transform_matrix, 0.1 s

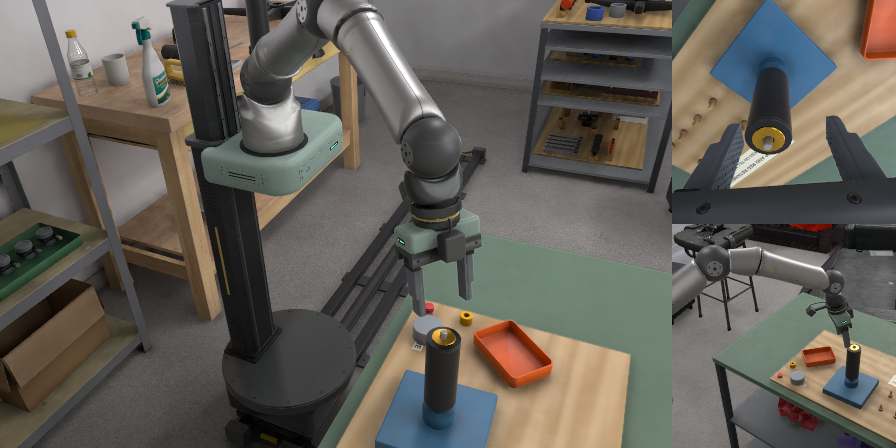R 601 -438 245, 16 -14 -98, 63 77 0, 66. Base. Camera 780 -1072 801, -40 74 -54, 89 45 -5
matrix: -0.756 0.635 0.160 0.601 0.620 0.773 -0.136 -0.438 -0.211 -0.004 -0.978 0.245; gripper: 0.066
base: 0.000 0.000 0.000

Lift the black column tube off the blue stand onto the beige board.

matrix: -0.754 0.635 0.169 0.614 0.620 0.773 -0.137 -0.468 -0.217 0.002 -0.976 0.238
